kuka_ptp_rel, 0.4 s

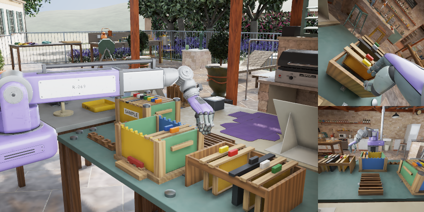R joints 17 90 143 -36 -81 75, 660 -289 990, -2 -1 -100, 1 -100 1, 23, tips 16 28 122, 21 66 123, 4 67 123, -13 67 120, -28 69 108. Torso joints 691. Base. Camera -246 -1086 1398, 62 74 -25, 76 -65 0

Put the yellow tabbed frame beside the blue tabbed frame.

PTP_REL {A1 4.96, A2 -0.94, A3 30.4, A4 1.20, A5 4.14, A6 -3.23}
GRIP(23.0)
